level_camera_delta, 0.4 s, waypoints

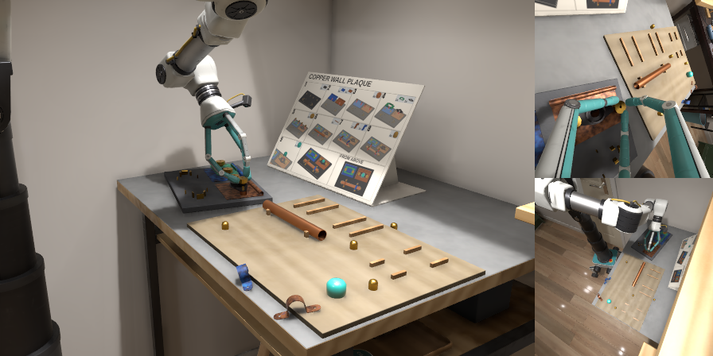R -56 340 1129, 40 77 -50, -45 -31 -84, 18, tips 0 -17 199, 9 5 196, -15 11 200. Base. Camera 406, 0 29 96, 100 1 0

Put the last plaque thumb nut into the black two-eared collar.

R502503503500499499485t500506499i501501501m506490497 B500500500
